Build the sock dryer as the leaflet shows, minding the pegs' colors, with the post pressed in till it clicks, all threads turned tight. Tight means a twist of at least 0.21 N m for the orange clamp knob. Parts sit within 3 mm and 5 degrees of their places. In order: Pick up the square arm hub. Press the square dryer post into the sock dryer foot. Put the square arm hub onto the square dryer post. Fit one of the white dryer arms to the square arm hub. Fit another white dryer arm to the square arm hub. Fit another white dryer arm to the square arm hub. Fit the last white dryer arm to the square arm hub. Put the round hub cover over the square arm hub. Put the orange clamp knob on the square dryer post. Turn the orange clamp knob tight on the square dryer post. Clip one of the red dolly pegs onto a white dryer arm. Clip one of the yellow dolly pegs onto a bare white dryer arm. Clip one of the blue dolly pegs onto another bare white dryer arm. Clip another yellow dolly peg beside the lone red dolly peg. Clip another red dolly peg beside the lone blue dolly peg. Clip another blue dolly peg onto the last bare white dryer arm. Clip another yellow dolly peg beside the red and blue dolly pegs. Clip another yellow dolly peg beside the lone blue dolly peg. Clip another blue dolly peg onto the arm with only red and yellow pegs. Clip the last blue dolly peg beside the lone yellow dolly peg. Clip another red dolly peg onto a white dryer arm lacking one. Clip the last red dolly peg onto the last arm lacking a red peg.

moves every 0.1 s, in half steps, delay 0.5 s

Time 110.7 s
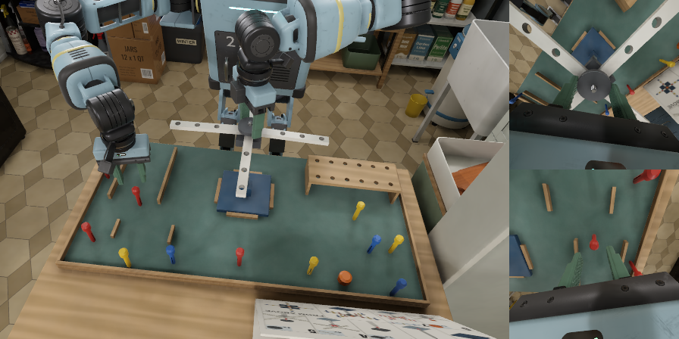C548 R435668382499600500402499481042e393602445 L506632395501600499544499410054e577568423

hold
hold
L500476500
L503450500500502500500
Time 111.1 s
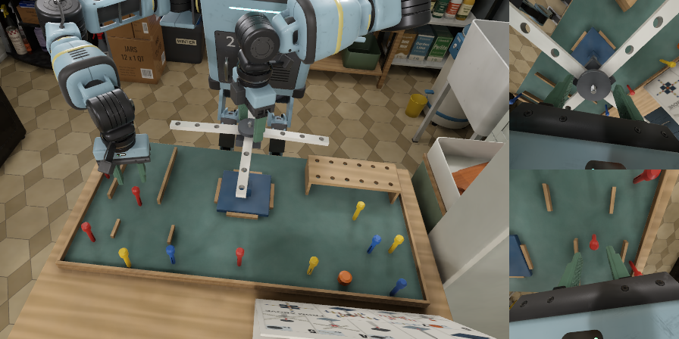C548 R435668382499600500402499481042e393602445 L506632395501600499544499410070e577568423

L518438486502514497500
L536442469503530492483
L557450450503548490500
L574460438502560487500e512498501
L583474430502566484500e510500500
L581488429499568482500
